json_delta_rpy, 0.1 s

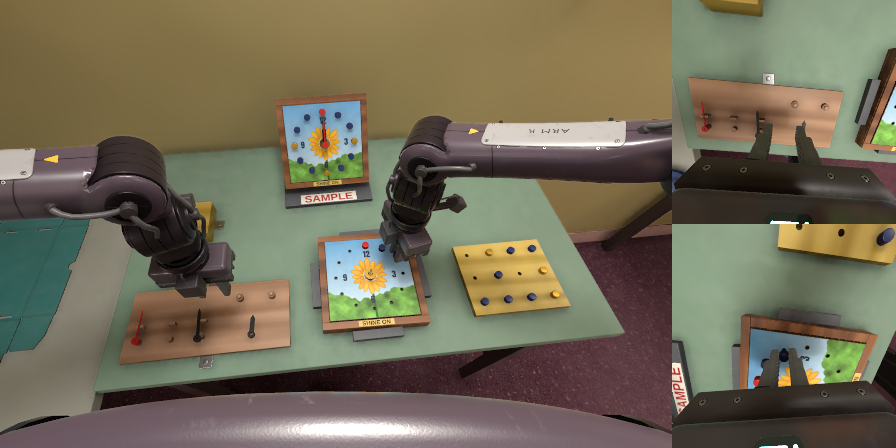R 457 -128 57, 0 0 -100, -95 -30 0, 13. L 353 216 111, 0 0 -100, 10 -99 0, 32. Base. Head 0 56. Camera 127 1 659, 56 0 -83, 0 -100 0

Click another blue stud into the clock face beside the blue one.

{"right": {"position": {"x": 0.0, "y": -0.2, "z": -2.3}, "grip": 0.00}}
